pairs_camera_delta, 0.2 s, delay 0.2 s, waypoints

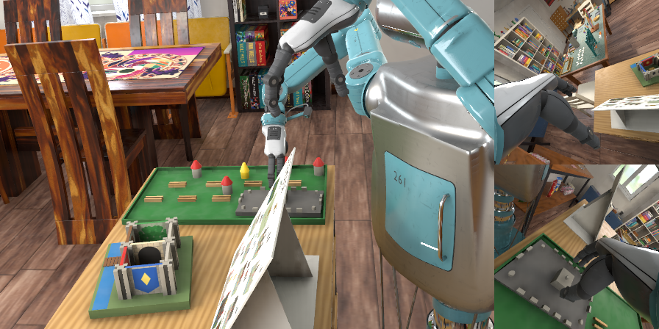R 83 37 1543, 8 92 39, -18 40 -90, 62, tips 15 9 125, 21 85 126, 4 86 126. L 87 -97 861, 8 91 40, 89 -24 38, 96, tips 15 12 123, 21 -106 124, 4 -106 125. Base. Camera 734, -8 -91 -40

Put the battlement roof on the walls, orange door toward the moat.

R: position x=+2 y=+28 z=+12 rotation rx=+0.1 ry=+0.4 rz=+0.0 grip=-22 thumb thumb_x=+0 thumb_y=+12 thumb_z=+0 index index_x=+0 index_y=-11 index_z=+0 middle middle_x=+0 middle_y=-13 middle_z=+0 | L: position x=+0 y=+0 z=+0 rotation rx=+0.0 ry=+0.0 rz=+0.1 | base forward=+0 left=+0 turn_left=+0.0
